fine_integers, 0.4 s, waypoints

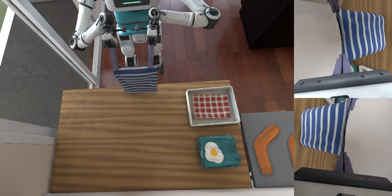R 527 -102 1141, 91 11 -40, 41 -1 91, 3. L 528 85 1141, 91 -13 -40, -40 1 -91, 3. Base. Camera 947 100 1899, -30 -5 -95, 4 100 -7
52713,-10154,114056,14800,15845,10875,283,52764,8464,114084,-14639,16040,-10961,283,0,0,0

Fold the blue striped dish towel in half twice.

52710,-10162,114063,14804,15846,10871,387,52762,8469,114090,-14645,16042,-10957,387,20,2,0
